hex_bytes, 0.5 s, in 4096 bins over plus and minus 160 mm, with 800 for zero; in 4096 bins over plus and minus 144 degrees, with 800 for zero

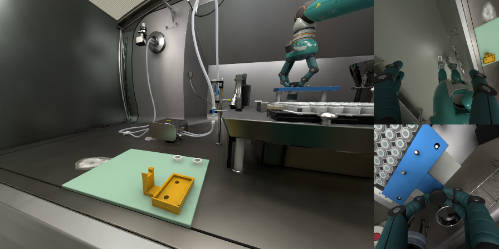R 420 -55 507, -1 100 0, -43 0 90, 21, tips 0 -19 144, 12 20 146, -12 19 146. L -338 -157 -22, 0 100 0, 71 0 71, 126, tips 0 75 145, 12 -74 147, -12 -74 147. Base. Head -45 12. Camera 1091, 0 21 98, 100 0 0

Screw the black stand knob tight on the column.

7FC807801804802799EE38006A58AC80091C86A800924875800800800800800800000800800800800800800800800800800800800800800
